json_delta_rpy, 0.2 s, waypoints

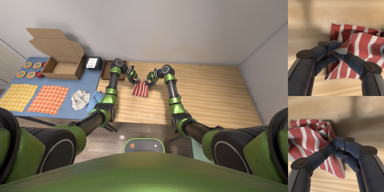R 602 -43 51, 7 22 -97, -18 -96 -23, 0, tips 0 -8 145, 12 3 146, -12 2 147. L 626 73 49, 6 -21 -98, -20 -96 19, 0, tips 0 8 144, 12 -4 148, -12 -2 145. Base. Head 0 63. Camera 98 0 829, 45 0 -89, 0 -100 0

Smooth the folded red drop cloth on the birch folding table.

{"right": {"position": {"x": -0.1, "y": -0.5, "z": -0.9}, "rotation": {"roll": -0.3, "pitch": 0.3, "yaw": 0.0}, "thumb": {"thumb_x": 0.0, "thumb_y": 28.6, "thumb_z": -18.7}, "index": {"index_x": 0.0, "index_y": -22.2, "index_z": -12.7}, "middle": {"middle_x": 0.0, "middle_y": -24.9, "middle_z": -15.0}}, "left": {"position": {"x": 0.0, "y": 0.0, "z": -0.9}, "rotation": {"roll": 0.0, "pitch": 0.3, "yaw": 0.0}, "thumb": {"thumb_x": 0.0, "thumb_y": -27.6, "thumb_z": -17.4}, "index": {"index_x": 0.0, "index_y": 26.9, "index_z": -15.8}, "middle": {"middle_x": 0.0, "middle_y": 20.1, "middle_z": -12.1}}}
